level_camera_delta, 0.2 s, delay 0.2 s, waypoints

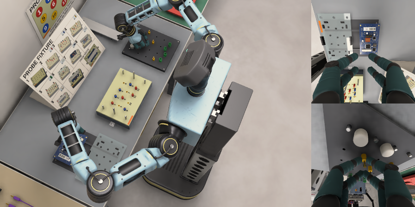R 5 1644 968, 50 87 -1, 0 1 100, 5, tips 19 -8 130, 19 13 131, -19 4 130, -19 -5 130. L -297 1493 432, 0 100 0, -90 0 43, 22, tips 19 19 131, 19 -19 131, -19 -19 131, -19 19 131. Base. Camera 1672, 4 93 36, 100 -4 0

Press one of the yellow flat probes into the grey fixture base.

R486431446500500500495t500527481i500458467m500462466r500538466 L500500500500500500501t500500500i500500500m500500500r500500500 B500500500
